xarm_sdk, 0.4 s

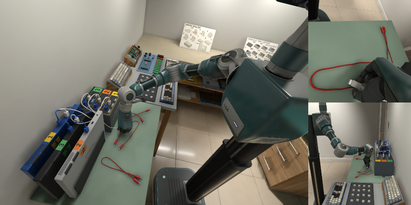R 480 -171 24, 22 -21 -95, -30 91 -27, 8, tips 15 30 124, 15 62 126, 7 44 74, -9 41 65, -21 39 60. Base. Camera 440 329 716, -14 -72 -68, -99 4 16
arm.set_servo_cartesian([480.0, -171.1, 24.0, -163.9, 8.2, -159.7])
arm.set_gripper_position(69)
arm.move_thumb(15.2, 30.3, 124.3)
arm.move_index(15.2, 62.4, 125.8)
arm.move_middle(6.6, 43.8, 73.7)
arm.move_ring(-9.5, 40.7, 65.5)
arm.move_little(-21.4, 38.9, 59.7)
base.move(0.0, 0.0, 0.0)

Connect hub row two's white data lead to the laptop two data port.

arm.set_servo_cartesian([480.7, -171.1, 24.1, -163.9, 8.2, -159.7])
arm.set_gripper_position(13)
arm.move_thumb(15.3, 33.2, 124.4)
arm.move_index(15.9, 58.0, 125.0)
arm.move_middle(6.5, 43.9, 72.9)
arm.move_ring(-9.5, 40.7, 65.6)
arm.move_little(-21.2, 38.9, 59.7)
